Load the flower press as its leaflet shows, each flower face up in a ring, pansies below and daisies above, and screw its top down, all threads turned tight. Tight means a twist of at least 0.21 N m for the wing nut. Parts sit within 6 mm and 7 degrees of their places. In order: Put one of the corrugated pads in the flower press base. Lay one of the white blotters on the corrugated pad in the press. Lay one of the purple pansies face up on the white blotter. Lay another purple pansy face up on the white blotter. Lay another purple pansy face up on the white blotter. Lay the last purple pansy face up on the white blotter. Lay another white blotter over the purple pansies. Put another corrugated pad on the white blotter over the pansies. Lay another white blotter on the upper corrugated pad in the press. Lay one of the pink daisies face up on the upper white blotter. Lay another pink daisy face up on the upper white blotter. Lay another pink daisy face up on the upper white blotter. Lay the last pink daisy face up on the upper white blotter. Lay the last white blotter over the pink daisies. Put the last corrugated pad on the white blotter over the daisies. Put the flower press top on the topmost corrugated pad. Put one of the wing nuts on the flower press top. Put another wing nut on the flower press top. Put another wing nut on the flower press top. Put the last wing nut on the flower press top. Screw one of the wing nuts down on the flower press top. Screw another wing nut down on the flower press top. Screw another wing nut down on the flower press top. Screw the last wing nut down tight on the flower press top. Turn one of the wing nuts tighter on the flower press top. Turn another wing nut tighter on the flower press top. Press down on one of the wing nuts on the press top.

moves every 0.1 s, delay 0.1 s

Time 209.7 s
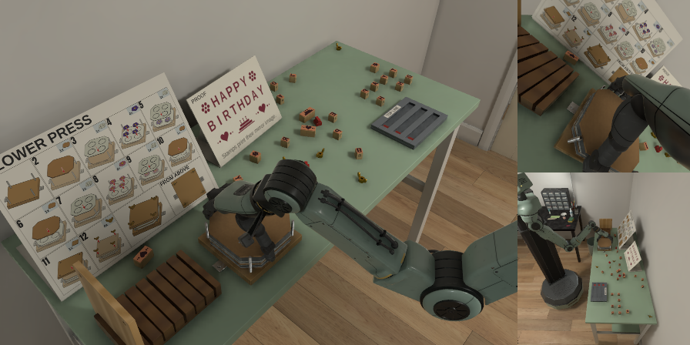C544 R489696401504600506427499568115t517474639i528641639m506639641r484640637e583682362

R500502500
Rt499503501i500494503
hold
Ri500496502m500498501r500496502
Rt499501500i500498500m500499500r500499501
Rt499500500i500500499m500501500r500501500
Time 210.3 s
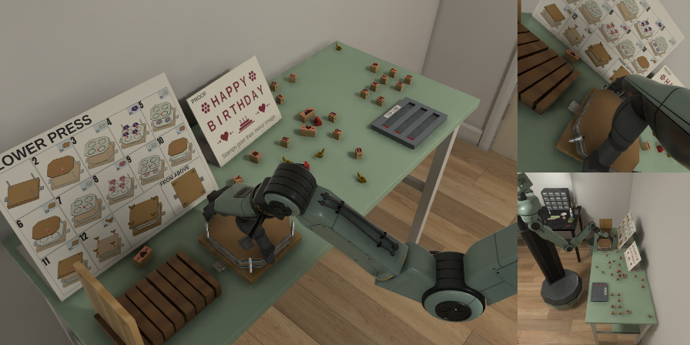C544 R489697401504600506427499568115t517474639i528641639m506640641r484640637e584683362

Rt498499499i500500499m500501499r500500499
Ri500501500r500500499
Rt500498499i500501500m500501499r500501499
Rt500496498i500503498m500503497r500503497
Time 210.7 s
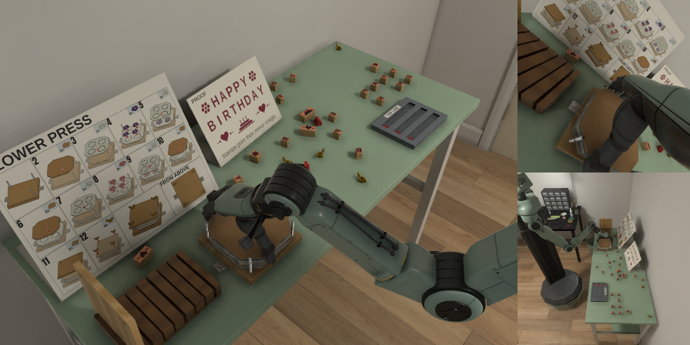C544 R489697401504600506427499568115t516473638i528643638m506641640r484642636e584683362

Rt501491494i500506494m500507493r500503496
Rt502492494i500506494m500507494r500508493
Rt502496497i500503497r500506495
R500499500t502499499
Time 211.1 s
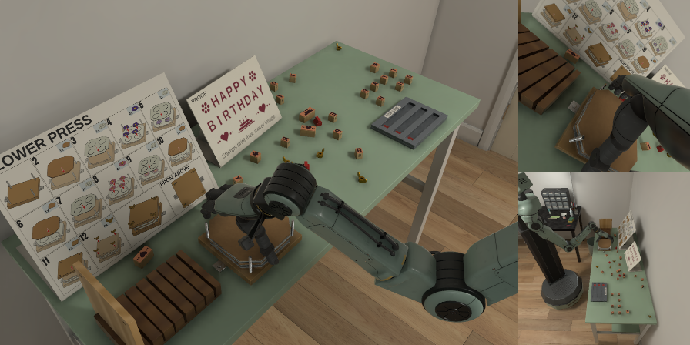C544 R489697401504600506427499568115t517464633i528648633m506647635r484645632e584683362

R500493500
R500486500
R500481500
R501480500
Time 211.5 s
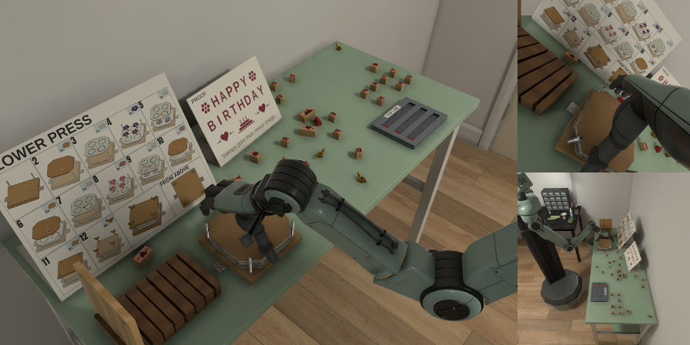C544 R489694401504600506427499568115t519463632i528649633m506649634r484650629e583682362

R500487500
R500496500
hold
hold
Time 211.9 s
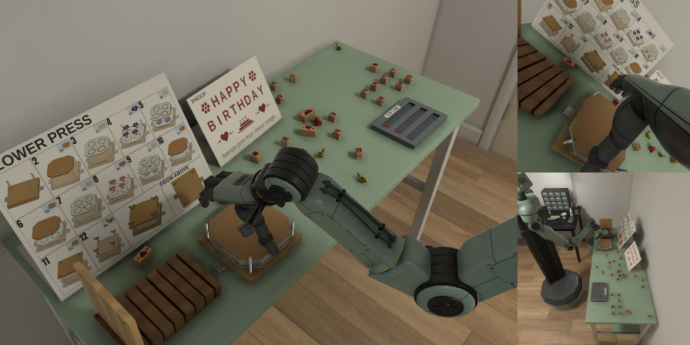C544 R489688401504600506427499568115t519463632i528649633m506649634r484650629e580680363

R495495496500496500500t500504503i500496503m500496503r500497503
R490490491500491500500t500508505i500493506m500493506r500493506
R484486485499487501500t500511507i500490508m500490508r500490508
R481484482499484501500t500510506i500489508m500489508r500489508
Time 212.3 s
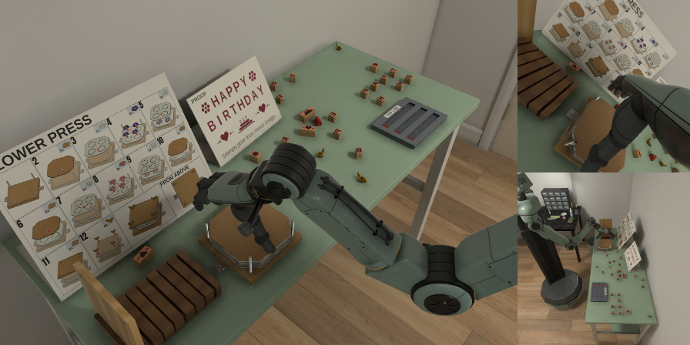C544 R485685397503600506419499559115t519470637i528642638m506643639r484643634e577678363

R479481480499483501500i500489508m500489508r500489508
R479480480498482501500t500503502i500489507m499489507r500489507
R479480480498482501500t500502502i500488507m499488506r500488506
R479481480499482501500t500503502i500488505m500488503r500488504
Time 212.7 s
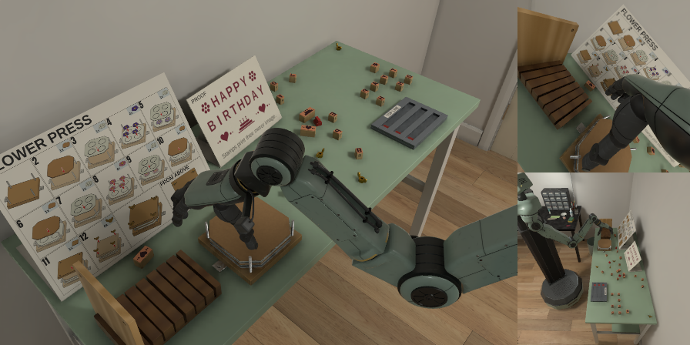C544 R475676388501600505406499535115t519477642i528629647m505629648r484630643e570673364

R479481479499482501500t500506504i500488503m500488502r500489502
R479481480498482501500t500508505i500490501m500489501r500490501
R479481480498482501500t500510505i500491500m500490500r500490500
R479482480498483501500t500511504i500491500m500489500r500490500
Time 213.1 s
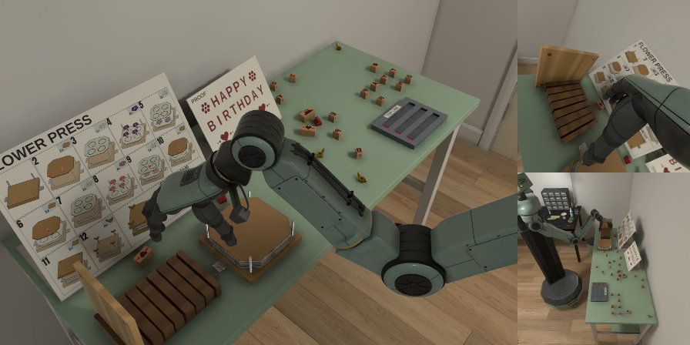C544 R466668379499600504400499508111t519485647i528615650m505614650r484616646e562665365

R479483479498483501500t500512502i500490500m500489500r500489500
R478483478498482501500t500511501i500490500m500489500r500489500
R477485477499482501500t500510500i500490500m500489500r500489500
R476488477499482501500t500509500i500489500m500489500r500489500
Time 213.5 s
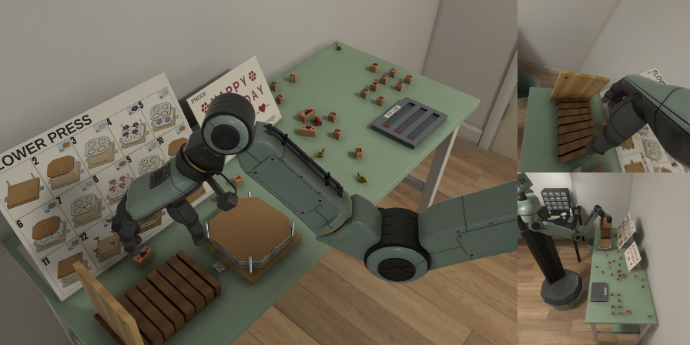C544 R457662370498600502401498484086t519498649i527604650m505602650r484604645e556658365

R476491475499482500500t500510500i500489500m500489500r500489500
R476492475499482500500t500510500i500489500m500495500r500489500
R476493475499482500500t500509500i500495500m500495500r500495500
R478494476499483500500t500509500i500496500m500496500r500496500
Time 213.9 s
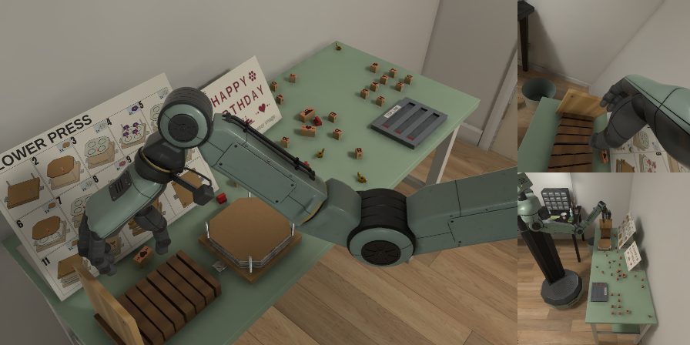C544 R445658358499600500411499454061t519511649i527590650m505591650r484590646e545641364

R480495478500483500500t500510500
R482496482500483500500t500511500
R487496487500485500500t500503499i500497499m500499499
R493497492499487500500t501511498i500493498m500496499
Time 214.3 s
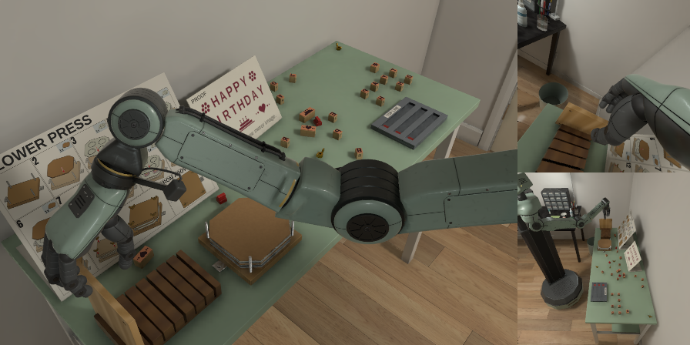C544 R438656350500600500424500435048t519521649i527588650m505588650r484588646e539629363

R497504496499492500500t500502500i499500500m500501500
R499511499500497501500t500505500i500499500m500499500
R500511500t500498501i500504501m500502501
Rt500499500
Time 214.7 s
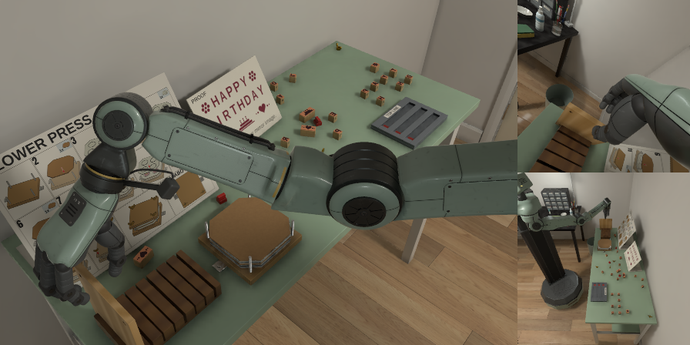C544 R437659349500600500431500427041t520526649i527585650m505587650r484588646e537621363

hold
hold
hold
R501509500
R502517500
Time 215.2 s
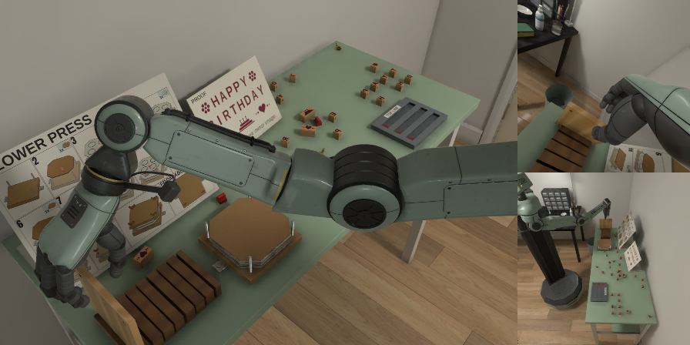C544 R437660349500600500431500428044t520524649i527587650m505587650r484588646e537623363

R502518500
R501514501
R501507501
R501502500
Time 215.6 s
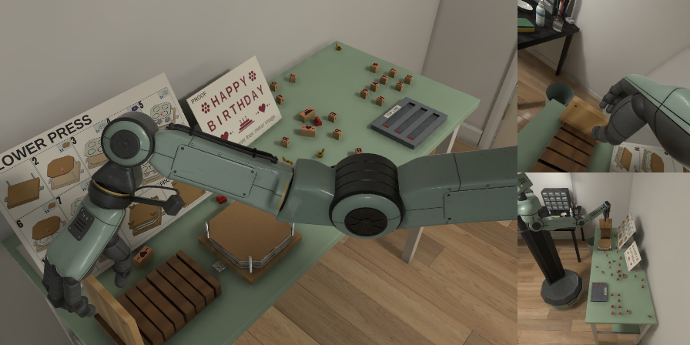C544 R437666349500600500431500427044t520524649i527587650m505587650r484588646e538626363

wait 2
R500500500t500502500i500498500m500498500r500498500
Rt500505500i500495500m500494500r500495500
Rr500495500
Rt500504500i500495500m500494500r500495500
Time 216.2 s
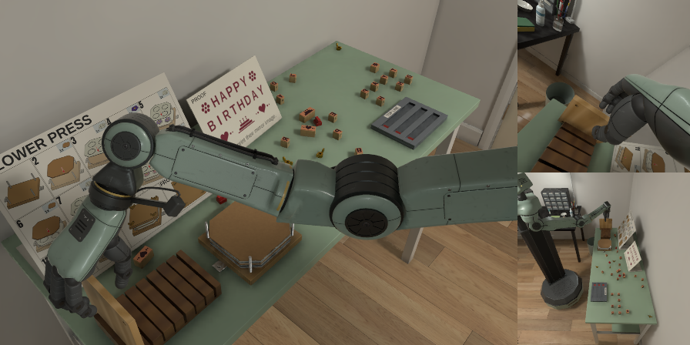C544 R437666349500600500431500428040t520526649i527586650m505585650r484586646e538626363

Rt500504500i500495500m500494500r500495500
Ri500495500m500494500r500495500
Rt500504500i500495500m500494500r500495500
Rt500504500i500495500m500494500r500495500
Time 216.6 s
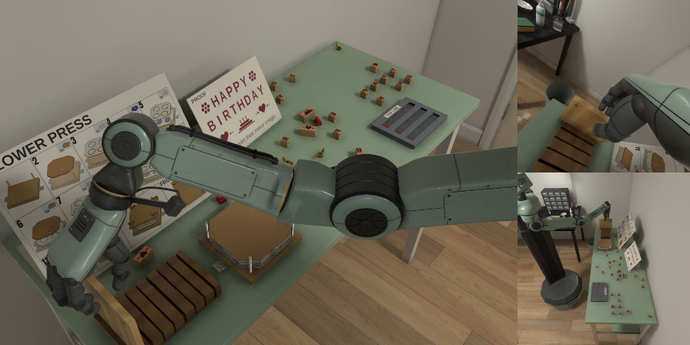C544 R437666349500600500431500428027t520531649i527578650m505577650r484579646e538626363

Rt500504500i500495500m500494500r500495500
Rt500504500i500495500m500494500r500495500
Rt500504500i500495500m500494500r500495500
Rt500505500i500495500m500494499r500495500
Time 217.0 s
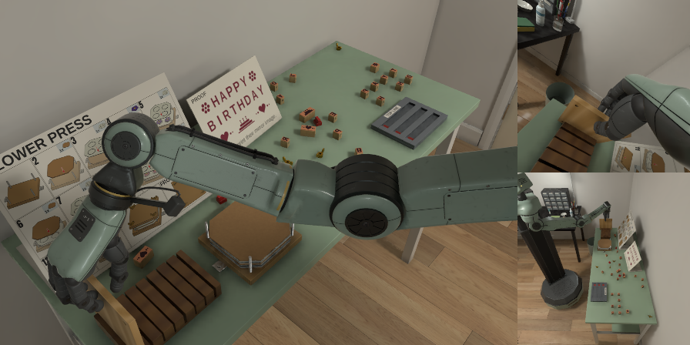C544 R437666349500600500431500428017t520535649i527573650m505570650r484574646e538626363

Rt499505500i500495500m500494499r500495500
Rt499500500i500494500m500499499r500495500
Ri500494500r500495500
Rt500503499m500498499r500494500
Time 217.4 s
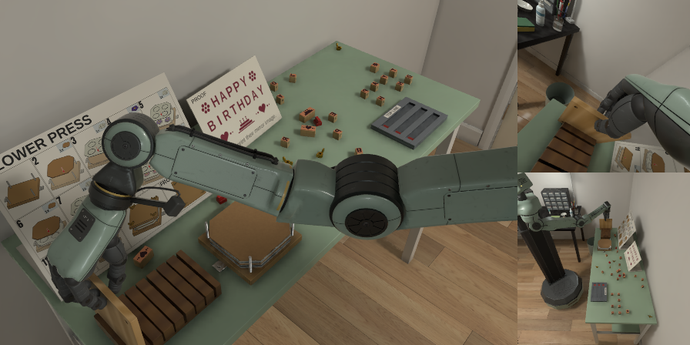C544 R437666349500600500431500427010t519538649i527567650m505567650r484567646e538626363

Rt501516496i500495497m500495498r500494500
Rt503528491i499489495m501492497r500496498
Rt504537485i499484492m501490495r501494497
R500500500t504535486r501493497
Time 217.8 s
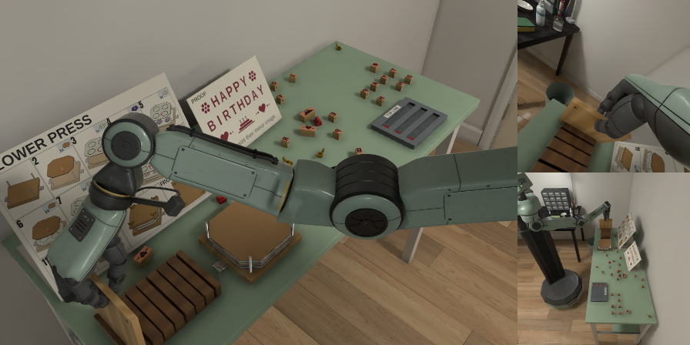C544 R437666349500600500431500427007t520539649i527565650m505565650r483565646e538626363

Rr501493497
hold
hold
R500493500
R500484500
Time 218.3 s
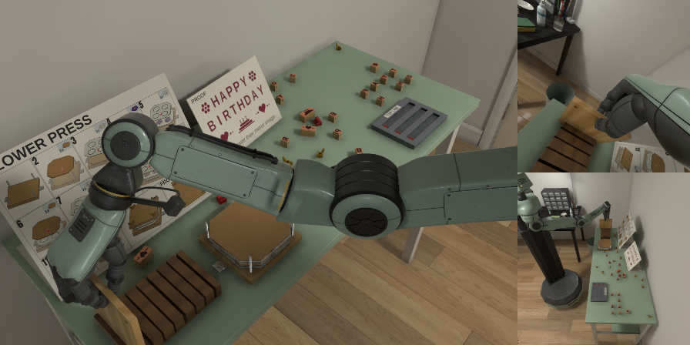C544 R437666349500600500432500427006t520540649i527565650m505565650r483565646e538626363

R500474500
R501468500501500500500
R503473500507497501500
R506484500513494503500i499481492
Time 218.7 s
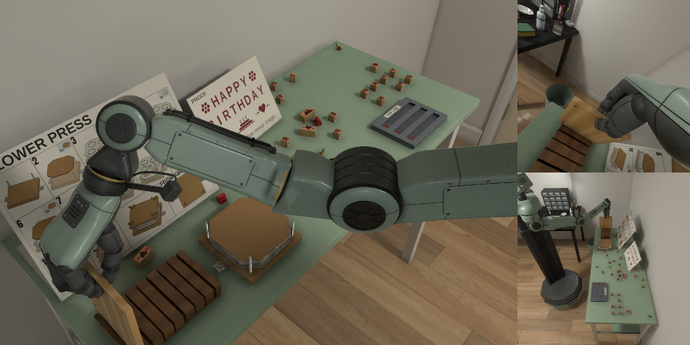C544 R437657349500600501432500427006t521541649i527566650m505565649r483563645e537622363

R510491501516493503500
R513494503516492502500
R516495505516492502500
R518496507517492502500
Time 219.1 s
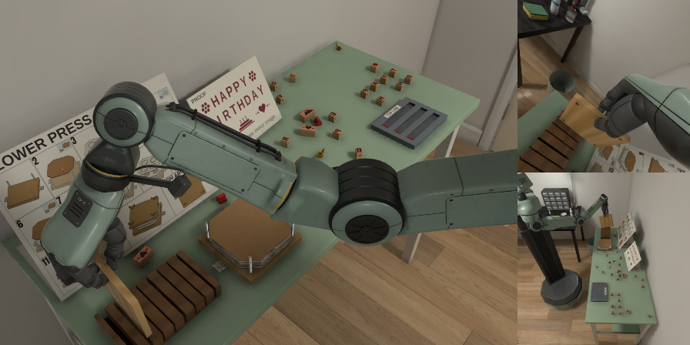C544 R441652350494597521439514422006t522541649i529566650m505564649r484562645e537625358

R520499507517492502500t500533486r501497499
R520501507517492502500
R521503508517492502500
R522504508517491501500
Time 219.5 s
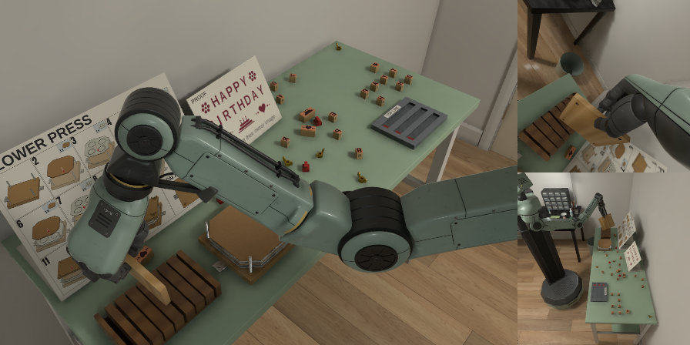C544 R450651355485587546449533421006t522541649i529566650m505565649r484562645e542638352

R523505509517491501500
R523506509517492501500
R524508510517492501500
R525509511517492501500
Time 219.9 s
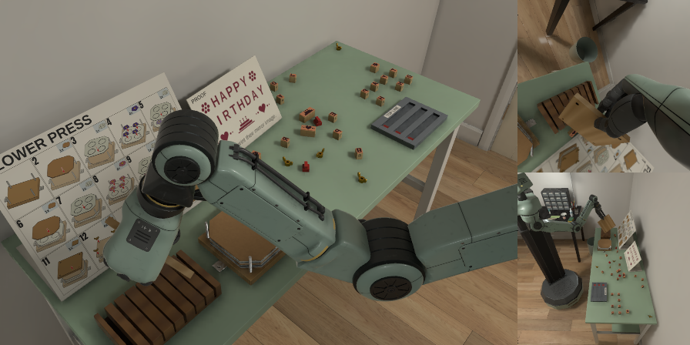C544 R458652359476575561457548424006t522541649i529566650m505565649r484562646e547647349

R525510511517492501500
R526510511518491500500
R528510512517491500500
R529510512517491499500t499532487i497480491m500490496r500496498
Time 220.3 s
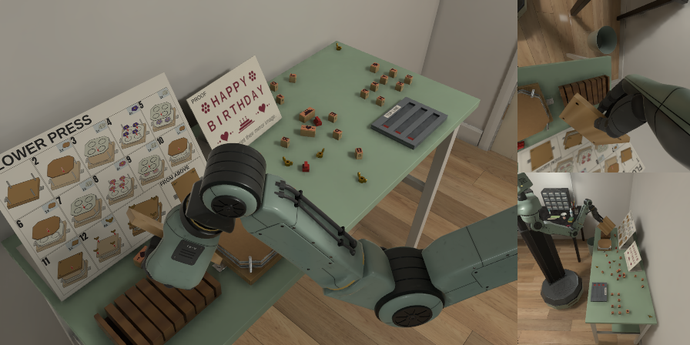C544 R470656366464555575466567434006t522541649i529566650m505565649r484562646e559663345

R528511513517491498500
R528512515516491497500
R527514516516491497500
R525515517517490497500
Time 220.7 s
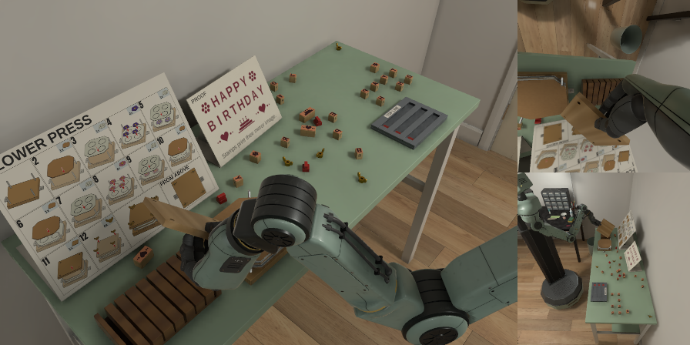C544 R482660372454538580477582447005t520541649i524567650m504564650r484561645e571675345

R524515516517490496500
R523516516516491496500
R522517516516491497500
R522517516516491497500
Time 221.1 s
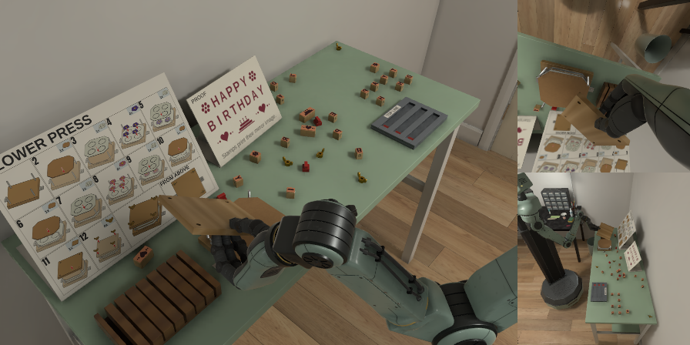C544 R491667379443522579488593466005t520541649i524567650m504564650r484561644e587685346

R522517515516491496500
R521516515515492496500
R519514513514493497500t499532487m502490495r500499500
R516512511512493498500
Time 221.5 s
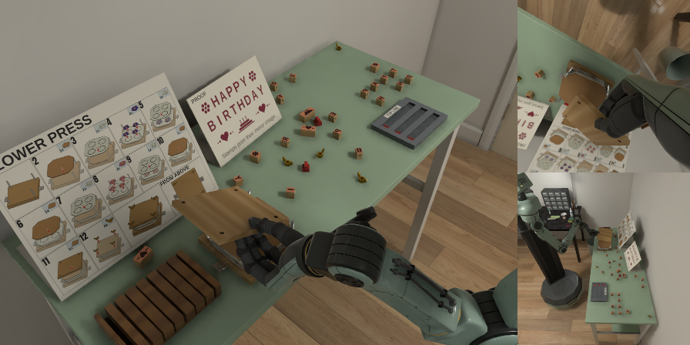C544 R499673385434509574496599484005t520541649i524567650m504564650r484560644e600691347

R513510509510494498500
R510507507507496498500
R505503503504499499500
hold
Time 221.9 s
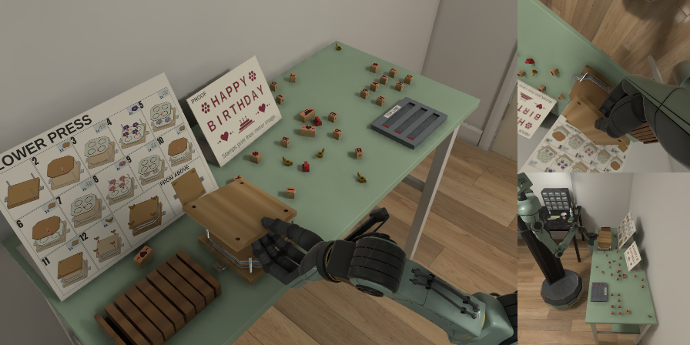C544 R504677389427501569500600499005t520540649i524566650m506564650r484561645e612694348

R500500500501500501500
hold
hold
hold
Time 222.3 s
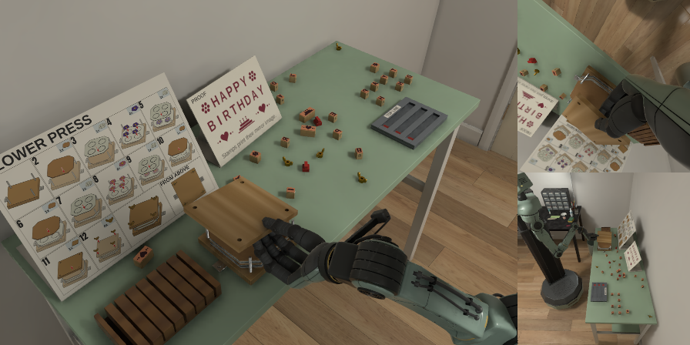C544 R505677389427500569500600500006t520540649i524566650m506564650r484561645e613695348

hold
R503505503502499498500
R506510507504498495500
R508512510505498494500t498533486
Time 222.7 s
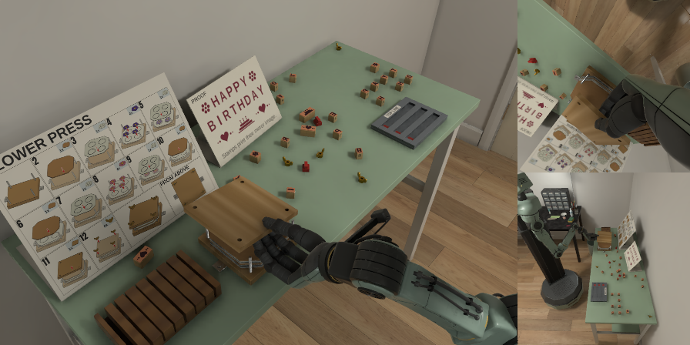C544 R506679390427501568503600502006t520540649i524566650m506564650r484561645e615695349

R508513510505498494500
R507511507504499495500
R505508505503499496500
R503504503
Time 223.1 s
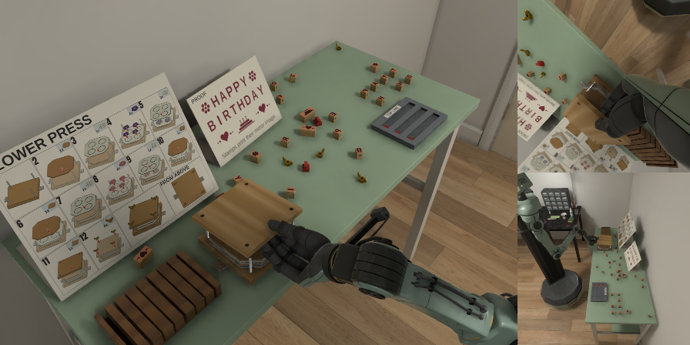C544 R508683393425503566511599508006t519540649i524566650m506564650r484561645e618696349

hold
hold
hold
hold
